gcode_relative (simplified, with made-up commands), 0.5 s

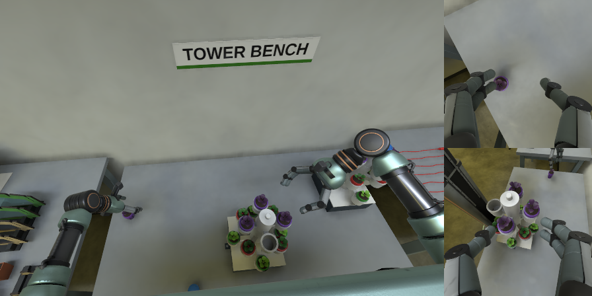R 351 -248 1093, -20 67 -72, 96 27 -1, 75, tips 0 -47 146, 12 45 147, -12 45 147. L 469 349 850, 33 -19 -93, -48 -87 1, 75, tips 0 47 145, 12 -45 147, -12 -45 147. Base. Head -5 52. Camera 128 -8 1634, 61 -5 -79, -9 -100 0

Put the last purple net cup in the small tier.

T1 G91 G1 X27.5 Y-12.4 Z-10.0 A8.9 B2.0 C-0.2 S75.9
T2 G91 G1 X5.1 Y42.8 Z-36.2 A1.1 B1.6 C8.5 S74.5
